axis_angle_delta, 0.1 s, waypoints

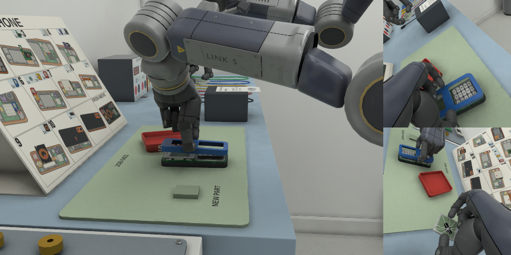R 499 -301 104, -8 4 -100, 46 89 0, 19, tips 16 23 107, 17 69 108, 6 45 63, -10 43 56, -22 42 51. L 459 -36 34, -10 -1 -99, -9 100 0, 28, tips 17 -18 107, 16 -77 108, 6 -45 63, -10 -43 56, -22 -42 51. Base. Camera 334 584 243, 20 -94 -26, -98 -20 -2

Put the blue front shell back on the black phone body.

right position: 0.0 0.0 0.0; gripper: 0.4; thumb: 0.0 0.5 -0.2; index: 0.1 -0.7 -0.3; middle: 0.0 0.0 0.0; ring: 0.0 -0.1 0.0; little: 0.0 0.0 0.0
left position: 0.0 0.0 -0.3; rotation: -0.13 0.97 -0.19 2.6; gripper: 1.3; thumb: 0.0 -1.0 -0.2; index: 0.1 1.1 -0.3; middle: 0.0 0.0 0.1; ring: 0.0 0.1 0.2; little: 0.0 0.0 0.0
base: 0.0 0.0 0.0
